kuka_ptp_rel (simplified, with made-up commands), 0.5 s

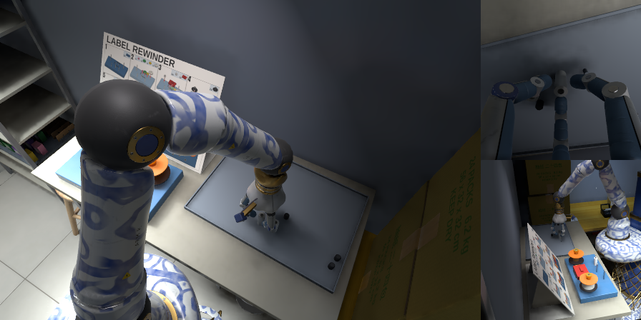R joints 14 20 -27 122 14 41 -74, 359 -230 50, 1 0 -100, 91 41 0, 29, tips 0 -22 147, 20 11 146, -19 11 147. Torso joints 505. Camera -12 -192 756, 61 5 -79, 12 -99 4

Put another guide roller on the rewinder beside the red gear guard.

PTP_REL {A1 0.47, A2 0.94, A3 0.54, A4 0.43, A5 0.75, A6 -1.30, A7 -0.61}
GRIP(14.0)
SET_thumb({thumb_x 0.0, thumb_y 8.7, thumb_z 0.1})
SET_index({index_x -5.7, index_y -3.0, index_z 0.1})
SET_middle({middle_x 8.2, middle_y -5.0, middle_z 0.2})
